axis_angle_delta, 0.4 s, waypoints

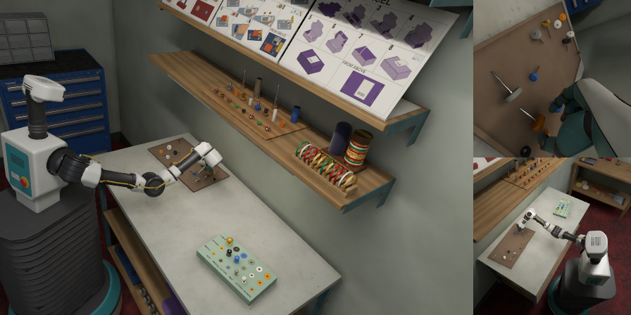R 665 -427 45, 46 -12 -88, 26 97 0, 22, tips 15 21 124, 16 73 126, 6 44 74, -10 40 66, -22 39 60. Base. Camera -628 -1187 1189, 75 35 -57, 50 -86 13

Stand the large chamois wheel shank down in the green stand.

position: -0.1 0.0 -1.9; rotation: -0.06 0.11 -0.99 0.6; gripper: 2.2; thumb: 0.0 0.0 0.0; index: 0.0 0.0 0.0; middle: 0.0 0.0 0.0; ring: 0.0 0.0 0.0; little: 0.1 0.1 -0.1
base: 0.0 0.0 0.0
